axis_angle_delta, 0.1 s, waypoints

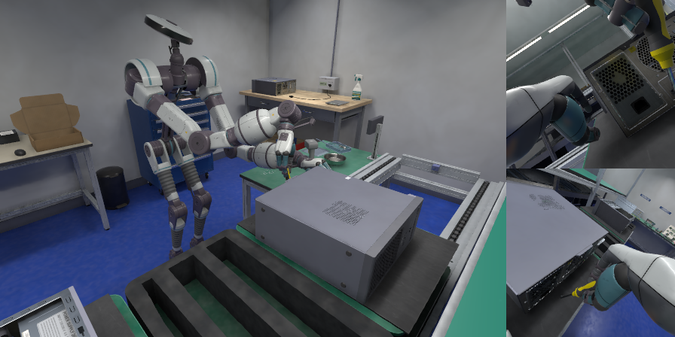R 886 -30 1003, 8 2 -100, 28 -96 0, 7, tips 23 38 153, 25 75 155, 9 56 79. L 1002 121 924, 78 -11 -62, -60 13 -79, 24, tips 21 -27 153, 22 -89 155, 9 -54 93. Base. Camera 1519 -888 1496, -63 66 -41, 72 69 -1

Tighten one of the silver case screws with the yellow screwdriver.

right position: -0.1 -0.2 0.0; rotation: 0.85 0.53 -0.07 0.3; gripper: 0.0; thumb: 0.3 2.2 -0.7; index: 0.3 -2.1 -0.8; middle: 0.0 0.0 0.0
left position: -0.1 0.1 0.0; gripper: 2.3; thumb: 0.0 0.0 0.0; index: 0.0 0.0 0.0; middle: 0.0 0.0 0.0
base: 0.0 0.0 0.0
